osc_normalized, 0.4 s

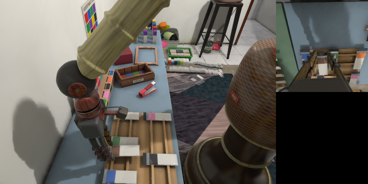R 705 231 50, -13 0 -99, -2 -100 0, 40. Camera 611 537 553, -1 -76 -65, -100 1 0

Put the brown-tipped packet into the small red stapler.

[-0.259, -0.471, 0.082, 0.014, -0.014, 0.218, 0.41]
